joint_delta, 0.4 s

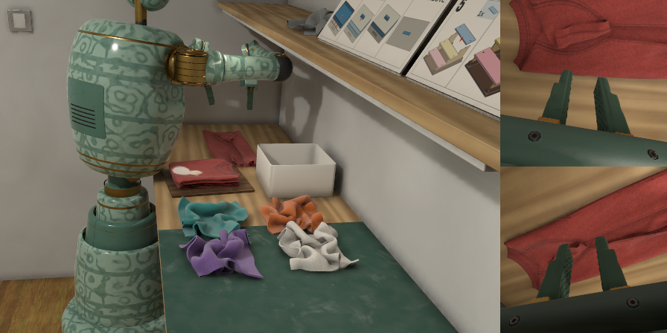R joints 97 28 -87 90 -130 112 -105, 538 -121 173, 0 0 -100, -76 -65 0, 27. L joints 69 17 -55 108 108 -134 73, 481 29 172, 17 -20 -97, -76 -65 0, 25. Torso joints 271. Base. Camera -1132 -1400 693, 75 57 -35, 62 -79 5

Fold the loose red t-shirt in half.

R500501500501500499500500 L500500499499500500501500 B501511584
